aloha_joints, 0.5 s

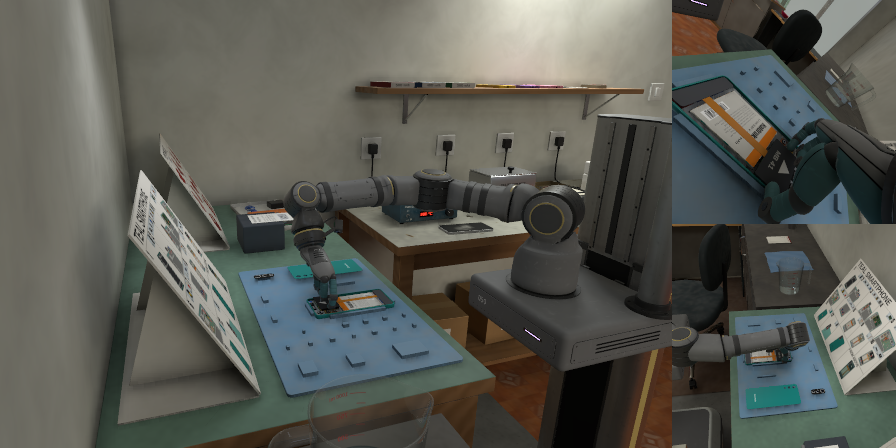R joints 57 87 89 65 -50 86 -81, 525 -83 14, -4 -2 -100, 2 100 -2, 30, tips 13 10 91, 13 69 92, 6 37 56. Torso joints 523. Base. Camera 804 749 452, -32 -90 -30, -94 33 1
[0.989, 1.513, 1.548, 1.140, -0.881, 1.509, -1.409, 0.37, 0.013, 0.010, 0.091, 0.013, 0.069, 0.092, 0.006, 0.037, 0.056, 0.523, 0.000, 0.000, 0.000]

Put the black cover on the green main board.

[0.991, 1.511, 1.549, 1.145, -0.880, 1.508, -1.406, 0.39, 0.013, 0.009, 0.091, 0.013, 0.071, 0.094, 0.006, 0.037, 0.057, 0.523, 0.000, 0.000, 0.000]
